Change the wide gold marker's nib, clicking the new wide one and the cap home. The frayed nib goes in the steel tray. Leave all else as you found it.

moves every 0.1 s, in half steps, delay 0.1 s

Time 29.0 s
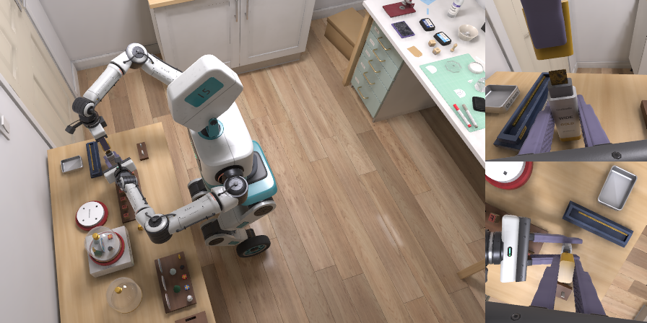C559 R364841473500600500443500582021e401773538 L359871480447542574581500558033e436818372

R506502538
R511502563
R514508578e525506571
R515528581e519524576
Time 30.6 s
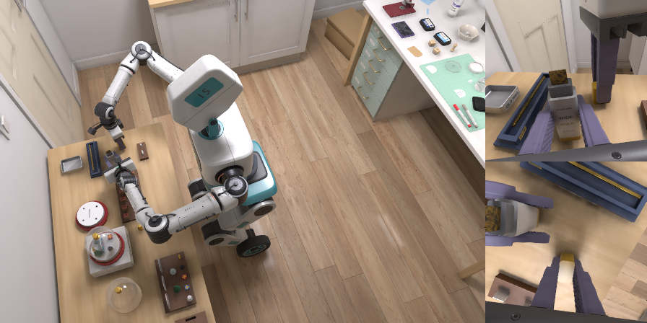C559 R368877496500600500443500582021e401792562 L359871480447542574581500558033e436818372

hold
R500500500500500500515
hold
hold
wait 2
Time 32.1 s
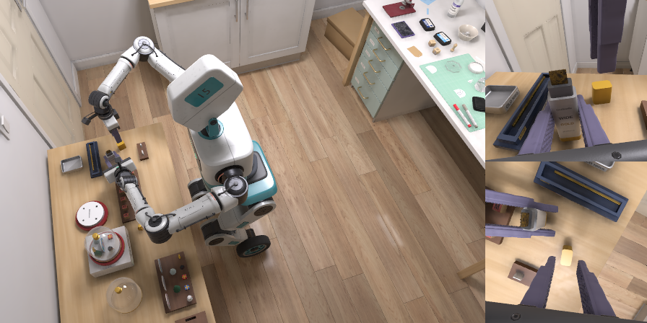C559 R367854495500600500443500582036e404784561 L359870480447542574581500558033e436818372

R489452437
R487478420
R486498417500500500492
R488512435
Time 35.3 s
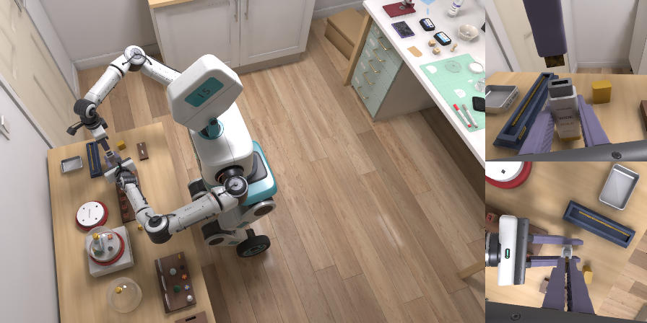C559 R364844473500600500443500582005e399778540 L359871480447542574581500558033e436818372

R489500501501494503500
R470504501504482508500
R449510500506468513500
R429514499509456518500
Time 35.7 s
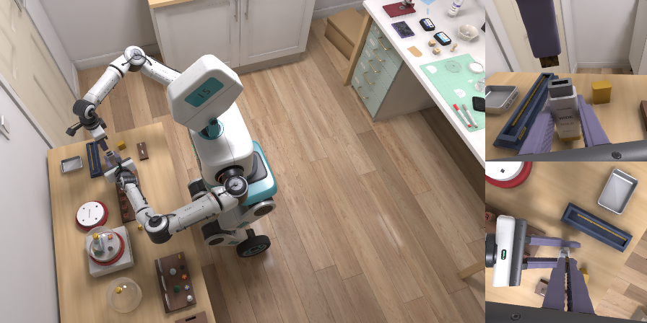C559 R359845473497600502435496576005e398779537 L359871480447542574581500558033e436818372

R417514497510448520500
R414514499510444520500
R416518499509444522500
R418522498509444522500
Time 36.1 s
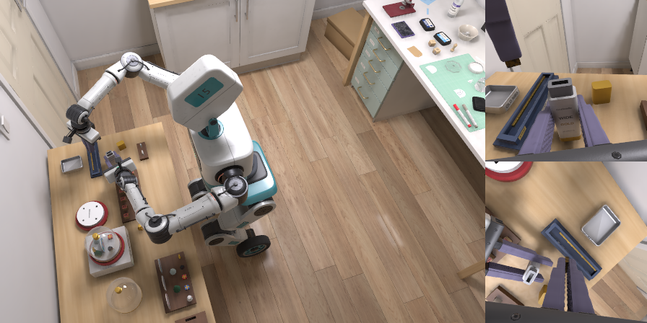C559 R341848473481598505412481544005e395783533 L359871480447542574581500558033e436818372

R422530495508450520500
R426538494507458517500
R434548497506468513500e487528487
R440556497503478509500e487530483
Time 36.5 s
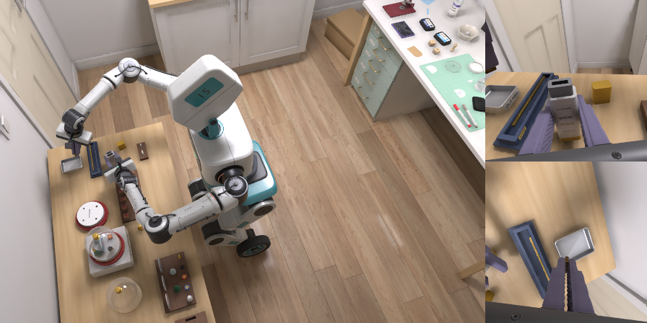C559 R324856472467594501406467510005e392789530 L359871480447542574581500558033e436818372

R452552499502484507500
R466540499503488505500
R482524498501492504500
hold
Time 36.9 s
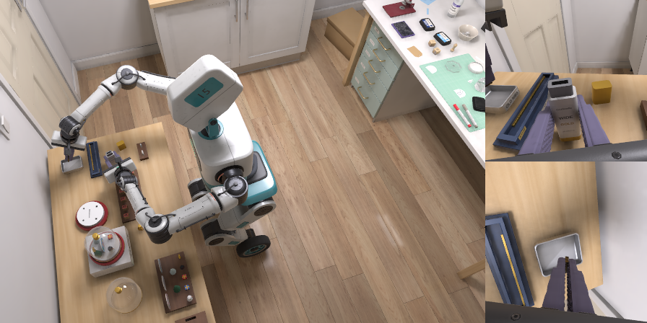C559 R315866471463593499407463498005e389795528 L359871480447542574581500558033e436818372

R500502500
R500500500
hold
R500508500
R500524500
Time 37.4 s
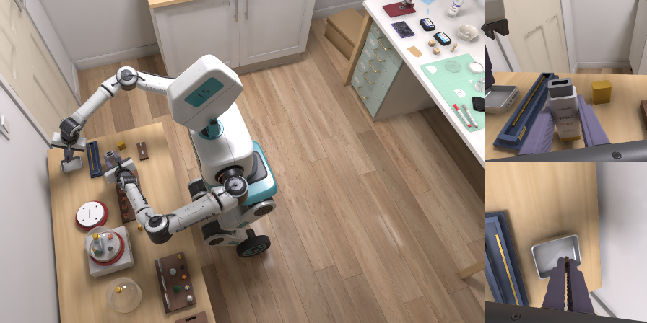C559 R315867471462593499407462497005e389795528 L359871480447542574581500558033e436818372

R501534498
R501536498
R502526501500500500513
R502512501
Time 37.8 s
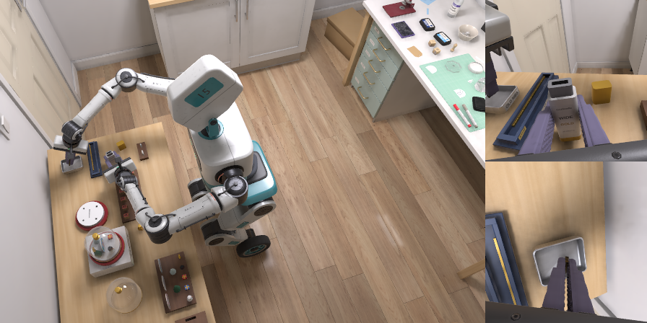C559 R315874471463593499407463497005e388798528 L359871480447542574581500558033e436818372

hold
R500500500
hold
hold
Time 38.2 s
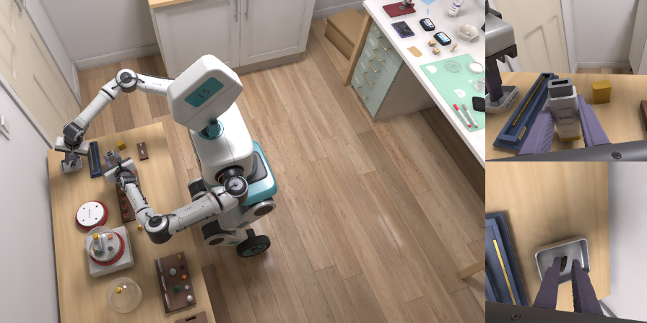C559 R315874471462593499407462498018e388798528 L359871480447542574581500558033e436818372

hold
hold
R502482501501500498500
R504460501
R506432500501498498500
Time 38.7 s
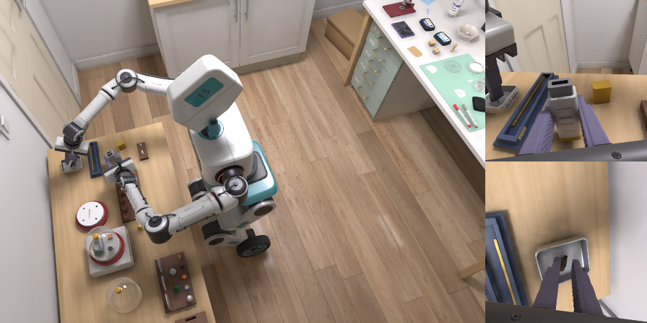C559 R315872471463593499407463497018e389797528 L359871480447542574581500558033e436818372

R510414501501496496500
R514404503499496496500
R523406501500496494506
R546428507503494492500
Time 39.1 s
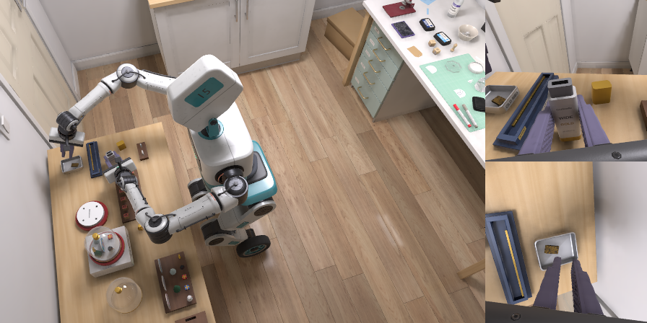C559 R318853472466594498406465495018e392789529 L359871480447542574581500558033e436818372

R570454511503492491500
R589476517503492486500e520470547
R601492519503490484500e523476552
R607500519503490486500e520484553
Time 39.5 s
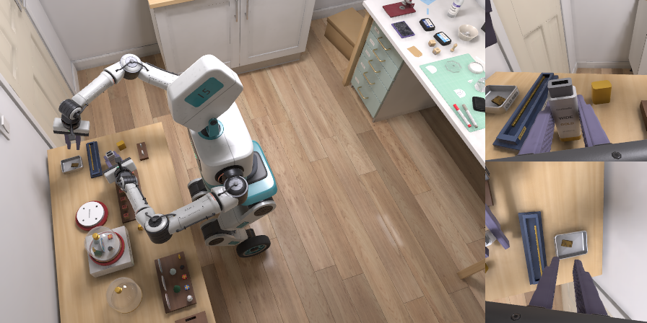C559 R331844474472596498405472489024e395783536 L359871480447542574581500558033e436818372

R607500519503490486500e520490553
R607498519503490484500e518492546
R609500520503490484500e520494542
R609502520501492484500e519496538
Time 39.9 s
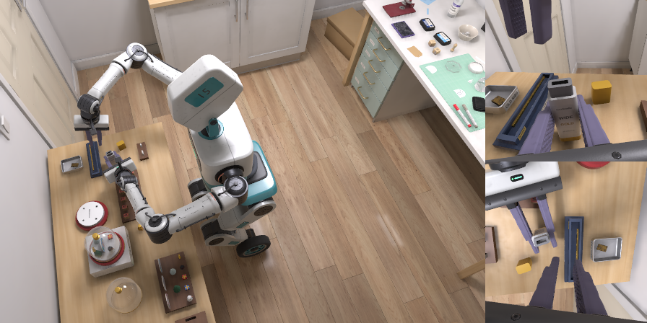C559 R358843479483598498404483480024e401780550 L359871480447542574581500558033e436818372

R607504519501492484500e518498535
R602516517503490484500
R592534514503490486500
R572556511502494488500
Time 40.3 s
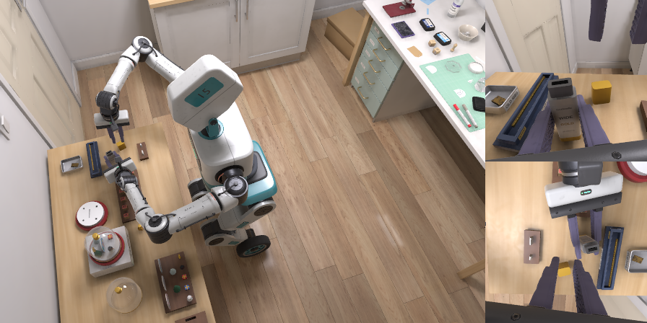C559 R380845483493600499404493473024e404781557 L359871480447542574581500558033e436818372

R554570510501496490500
R540576507e493522508
R532574506499496496500e493520502
R526560504499496496500
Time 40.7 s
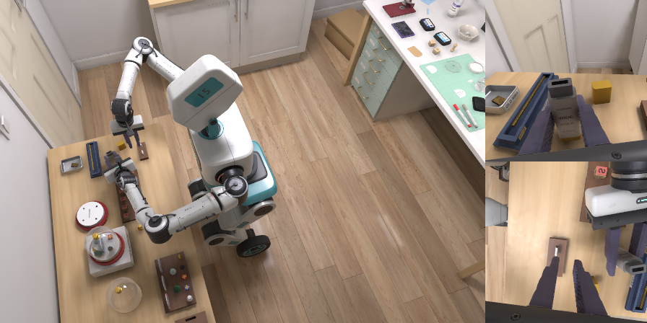C559 R392860485498600500405498470024e402786559 L359871480447542574581500558033e436818372

R518542504
R508520501501500498500
hold
R500500500
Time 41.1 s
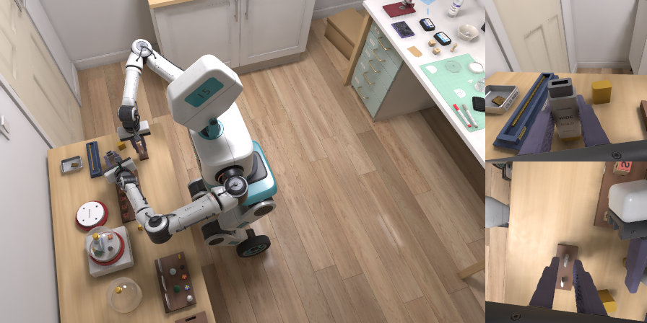C559 R395868485500600500405500469024e401788559 L359871480447542574581500558033e436818372

hold
R500502500500500500494
R500514500
R499526502
R499528502
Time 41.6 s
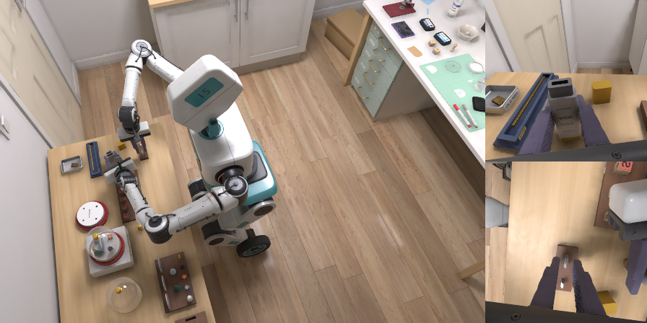C559 R395870485500600500405500469018e400789559 L359871480447542574581500558033e436818372

R500526500
R500516500
hold
hold
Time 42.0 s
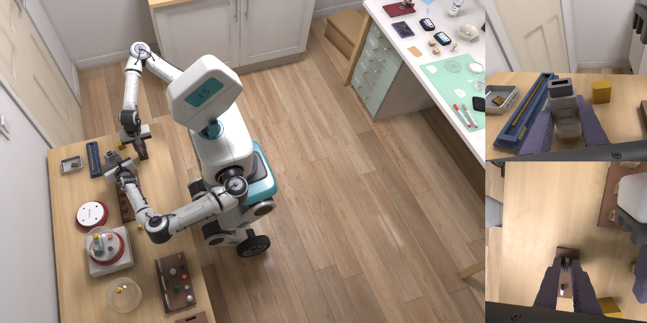C559 R395875486500600500405500469018e400791559 L359871480447542574581500558033e436818372

R500500500500500500482
hold
hold
hold
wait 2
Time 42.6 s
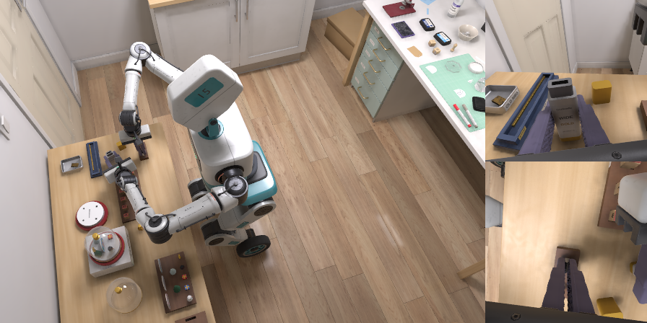C559 R395875486500600500405500468005e400791559 L359871480447542574581500558033e436818372

hold
hold
R500482500
R500462500
R496448499500506500500
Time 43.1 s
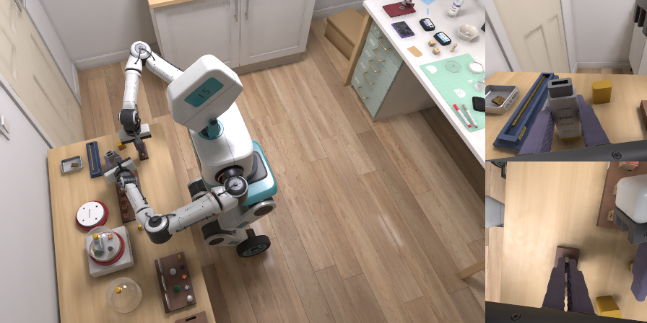C559 R395872486500600500405500468005e400790559 L359871480447542574581500558033e436818372

R492440497500512500500e513472500
R482430492500530500500e513464492
R472424489500550500500
R465426486500560500500
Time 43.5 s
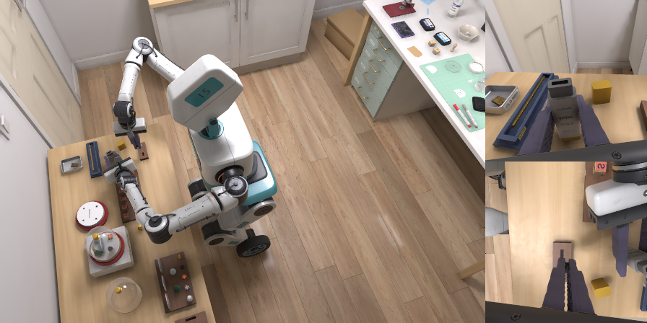C559 R391855484500600500400500491005e403783558 L359871480447542574581500558033e436818372

R459432484500562500500
R453448482502560501500
R448464478502558501500e499474464
R444480477500560500500e496478461
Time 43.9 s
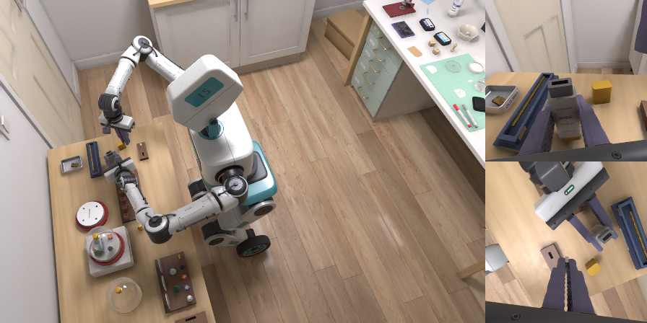C559 R382844481501600500405500532005e404778554 L359871480447542574581500558033e436818372

R441490476499560502500e492486460
R437496475499560502500e489492456
R438502477499558502500
R455512483499542502500
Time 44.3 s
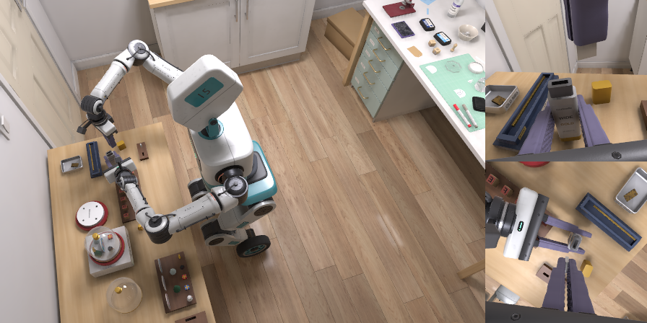C559 R367842475501600500434501575005e401775542 L359871480447542574581500558033e436818372

R474522489499524502500
R487528496
R496528499500502500500
R500516500
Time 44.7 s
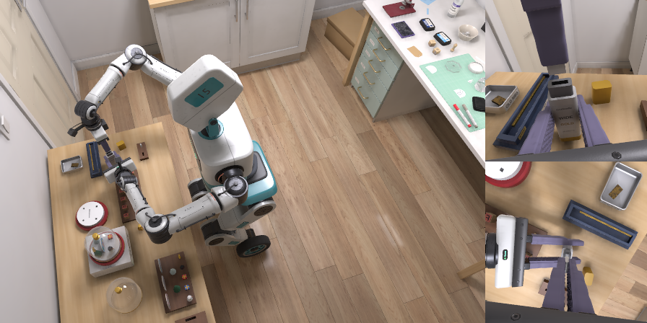C559 R364848473500600500442500582005e399777539 L359871480447542574581500558033e436818372

hold
R500500500
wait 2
R500502500
R500504500
R500508500
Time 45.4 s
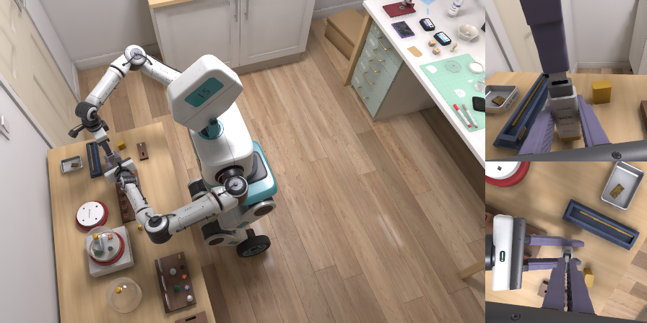C559 R364848473500600500442500582005e399777539 L359871480447542574581500558033e436818372

R502510501
R501512503
R500512500
R500510500
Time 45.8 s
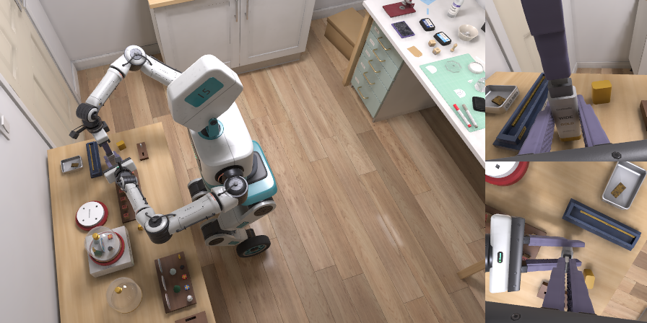C559 R364851473500600500442500582005e399778540 L359871480447542574581500558033e436818372

R500510500
R500510500
R500510500
R500508500
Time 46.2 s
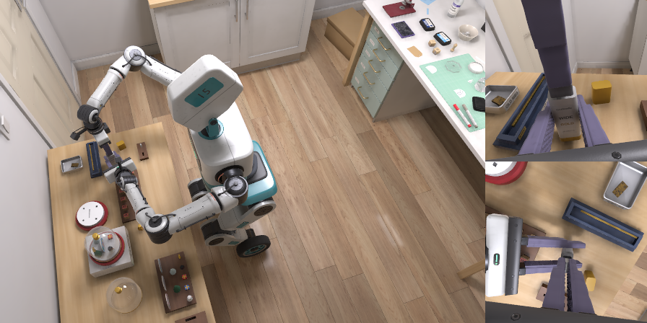C559 R364853473500600500442500582005e398779540 L359871480447542574581500558033e436818372

R499510502
R499514502
R499516502
R499516502
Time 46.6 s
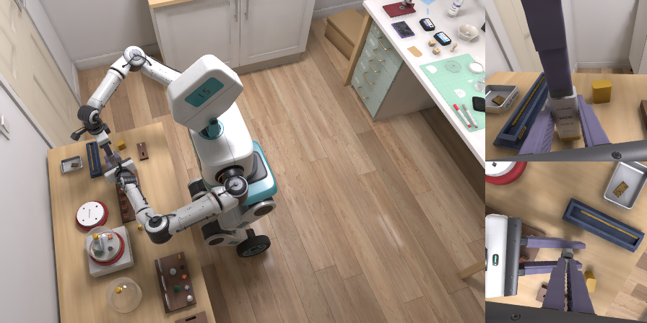C559 R364853473500600499442501582005e398779540 L359871480447542574581500558033e436819372

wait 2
R499506502
R499496502
R500494500
hold
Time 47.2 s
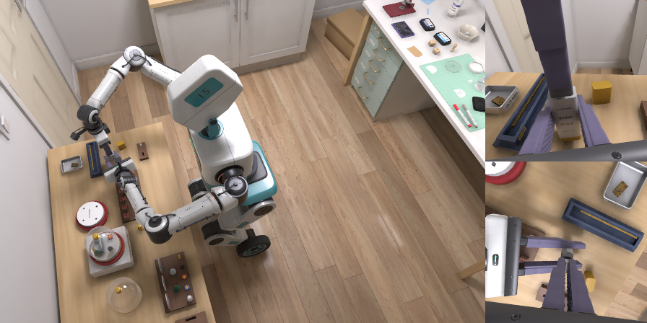C559 R364853473500600500442500582005e398779540 L359870480447542574581500558033e436818372

hold
hold
R500502500
R500504500500500500515
hold
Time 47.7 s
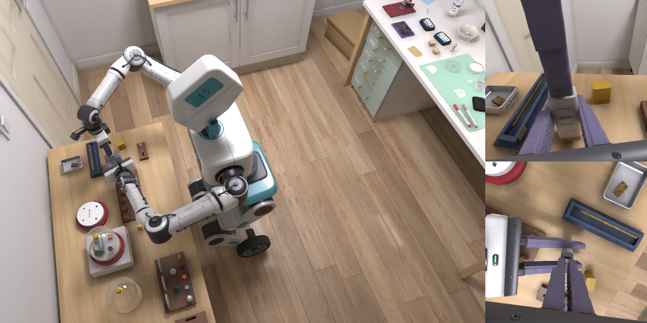C559 R364853473500600500442500582005e398779540 L359871480447542574581500558033e436818372

hold
hold
R500498500
R500484500
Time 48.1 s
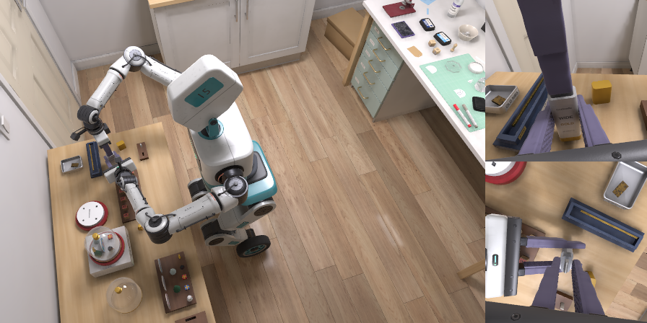C559 R364853473500600500442500582020e398779540 L359871480447542574581500558033e436818372

R501468504500500500522
R504468520
R509476543e520488536
R513494568
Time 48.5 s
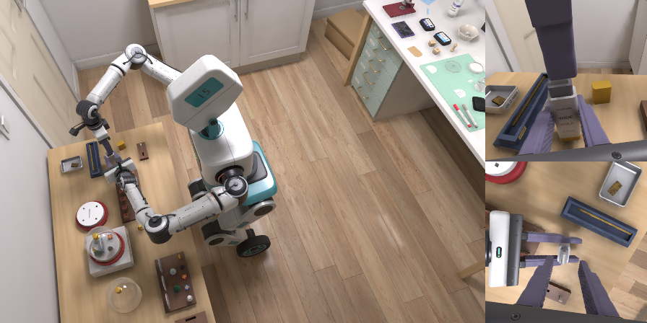C559 R365847478500600500442500582042e401777544 L359871480447542574581500558033e436818372

R517510582
R514532577500502500500
R511550563
R508564539
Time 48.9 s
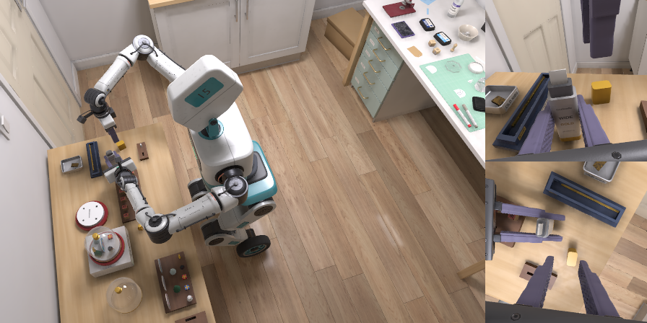C559 R368853494500600499443500582042e405781560 L359871480447542574581500558033e436818372

R505568516e489538520
R501558504e485534508
R499542502
R500520500
